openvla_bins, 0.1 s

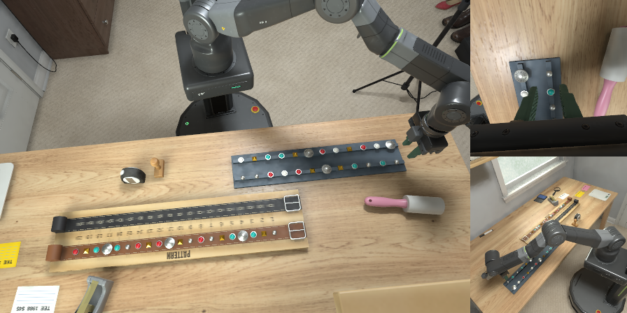R 523 -23 884, 5 43 90, 9 90 -44, 32. Base. Camera 928, -5 -43 -90

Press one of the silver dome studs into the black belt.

129 134 139 128 128 128 75 128 128 128
